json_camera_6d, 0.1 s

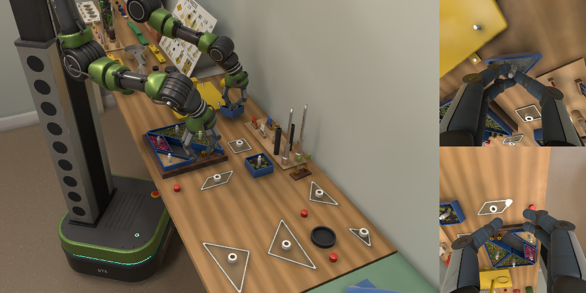R -56 14 1272, -3 79 61, -92 22 -34, 32, tips 0 -25 146, 12 24 147, -12 24 146. L 51 -164 1663, -11 76 64, 97 23 -11, 0, tips 0 9 144, 12 -11 147, -12 -1 143. Base. Camera 1774, 0 -78 -62
{"right": {"position": [-0.056, 0.014, 1.272], "rotation": [0.402, 0.567, -0.719, -0.915, 0.221, -0.337], "gripper": 0.032, "thumb": [0.000, -0.025, 0.146], "index": [0.012, 0.024, 0.147], "middle": [-0.012, 0.024, 0.146]}, "left": {"position": [0.051, -0.164, 1.663], "rotation": [0.228, -0.605, 0.763, 0.968, 0.227, -0.109], "gripper": 0.000, "thumb": [0.000, 0.009, 0.144], "index": [0.012, -0.011, 0.147], "middle": [-0.012, -0.001, 0.143]}, "base": [0.000, 0.000, 0.000]}

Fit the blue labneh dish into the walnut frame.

{"right": {"position": [-0.056, 0.014, 1.272], "rotation": [0.402, 0.567, -0.719, -0.915, 0.221, -0.337], "gripper": 0.032, "thumb": [0.000, -0.025, 0.146], "index": [0.012, 0.024, 0.147], "middle": [-0.012, 0.023, 0.147]}, "left": {"position": [0.049, -0.205, 1.635], "rotation": [0.194, -0.612, 0.767, 0.976, 0.199, -0.087], "gripper": 0.000, "thumb": [0.000, 0.001, 0.140], "index": [0.012, 0.003, 0.141], "middle": [-0.012, 0.001, 0.142]}, "base": [0.000, 0.000, 0.000]}
